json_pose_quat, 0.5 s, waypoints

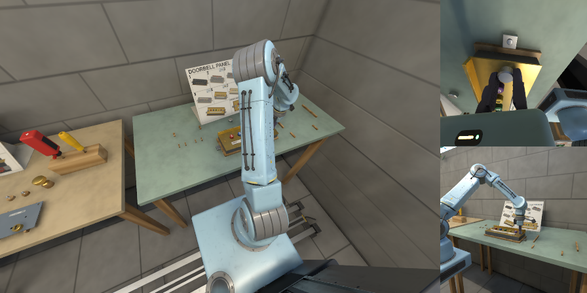R 428 -316 62, 1 0 -100, -94 -35 -1, 24. Base. Camera 9 157 615, 57 -23 -79, -38 -93 0
{"arm": {"position": [0.428, -0.316, 0.062], "rotation": [0.003, -0.822, 0.570, -0.004], "gripper": 0.024}, "base": [0.000, 0.000, 0.000]}

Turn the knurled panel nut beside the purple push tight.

{"arm": {"position": [0.428, -0.315, 0.062], "rotation": [0.003, -0.799, 0.602, -0.004], "gripper": 0.000}}
